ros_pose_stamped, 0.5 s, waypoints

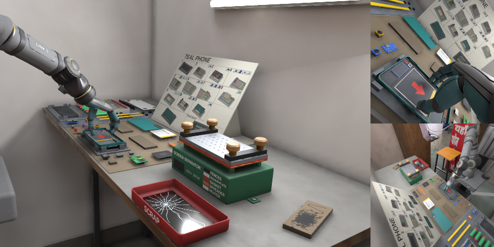R 442 33 42, 0 0 -100, 100 0 0, 45, tips 13 11 105, 18 69 105, 3 68 105. Base. Camera 98 -946 353, 53 80 -26, 84 -54 4
pose: {position: {x: 0.4416, y: 0.0327, z: 0.0417}, orientation: {x: 0.706, y: 0.708, z: -0.002, w: 0.001}}
gripper: {position: 0.0453}
thumb: {thumb_x: 0.0127, thumb_y: 0.0106, thumb_z: 0.1046}
index: {index_x: 0.0176, index_y: 0.0685, index_z: 0.1054}
middle: {middle_x: 0.0034, middle_y: 0.0684, middle_z: 0.1051}
base: {forward: 0.0000, left: 0.0000, turn_left: 0.000}

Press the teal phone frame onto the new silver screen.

pose: {position: {x: 0.4404, y: 0.0333, z: 0.0234}, orientation: {x: 0.710, y: 0.705, z: -0.002, w: 0.002}}
gripper: {position: 0.0457}
thumb: {thumb_x: 0.0127, thumb_y: 0.0099, thumb_z: 0.1046}
index: {index_x: 0.0176, index_y: 0.0683, index_z: 0.1054}
middle: {middle_x: 0.0034, middle_y: 0.0683, middle_z: 0.1052}
base: {forward: 0.0000, left: -0.0001, turn_left: 0.000}
